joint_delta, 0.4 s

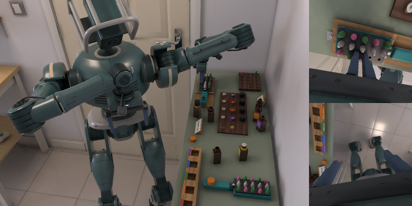R joints 108 12 -78 113 -68 97 -76, 288 18 242, 0 0 -100, 0 -100 0, 110. L joints 148 68 57 125 88 60 46, -163 460 48, -2 1 -100, 90 -43 -2, 10. Torso joints 372. Base. Camera 1097 -28 952, -78 14 -61, 23 97 -7

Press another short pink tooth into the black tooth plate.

R503495501496502502502500 L508515514489511485501496 T499 B500500500
